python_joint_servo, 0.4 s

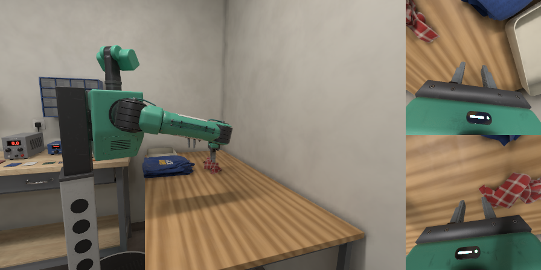R joints 77 13 -87 75 -102 86 84, 651 -3 114, 0 0 -100, 37 93 0, 40. L joints 87 44 -100 66 93 -77 -125, 719 404 124, 0 0 -100, -55 83 0, 39. Torso joints 676. Base. Camera -98 -1018 477, 54 83 -15, 84 -55 1
right.servo_j([1.349, 0.229, -1.520, 1.309, -1.782, 1.509, 1.458])
right.gripper.move(0.040)
left.servo_j([1.512, 0.772, -1.752, 1.145, 1.626, -1.349, -2.184])
left.gripper.move(0.039)
torso.move(0.676)
base.move(0.000, 0.000, 0.000)

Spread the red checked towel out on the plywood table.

right.servo_j([1.353, 0.198, -1.533, 1.305, -1.796, 1.465, 1.231])
left.servo_j([1.509, 0.743, -1.747, 1.132, 1.622, -1.352, -2.064])
left.gripper.move(0.035)
